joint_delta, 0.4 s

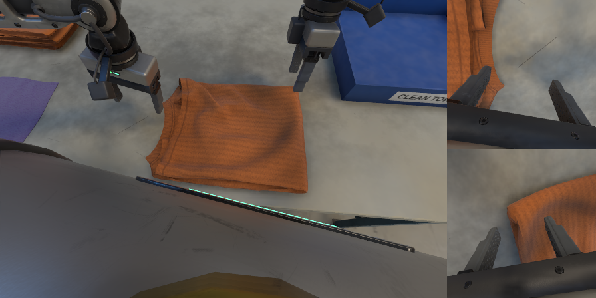R joints 109 13 -124 80 -57 74 -47, 459 -67 901, -18 -3 -98, -97 -16 18, 64. L joints 92 67 -101 133 -98 91 67, 312 265 888, -2 14 -99, -1 99 14, 84. Torso joints 378. Base. Head 14 66. Camera 98 15 1227, 40 10 -91, 25 -97 0

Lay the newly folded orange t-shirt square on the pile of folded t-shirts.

R500500500500500500500488 L502489504487509500466468 B500500500
